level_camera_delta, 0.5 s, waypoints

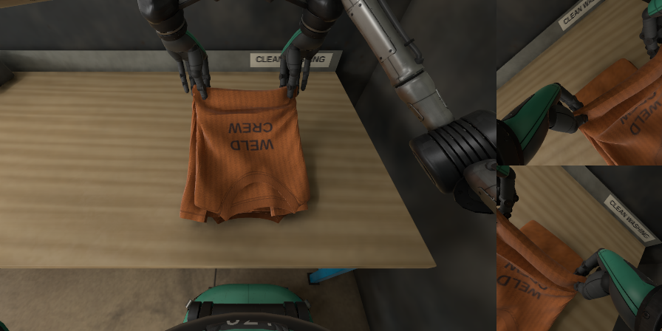R 97 277 435, -6 92 -39, -16 38 91, 5, tips 9 37 124, 21 54 127, 5 60 125, -13 52 122, -28 51 109. L -111 276 428, 11 92 -38, -10 -37 -92, 4, tips 19 -38 124, 22 -56 127, 5 -58 124, -12 -52 120, -28 -51 109. Base. Head 0 45. Camera 462, 0 80 59, 100 0 0

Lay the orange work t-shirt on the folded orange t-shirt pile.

R499563537493500498495t511538481i497476488m500489495r501495498l500500500 L497563538491500501496t502464480i497527487m500507497r500501500l500500500 B500500500
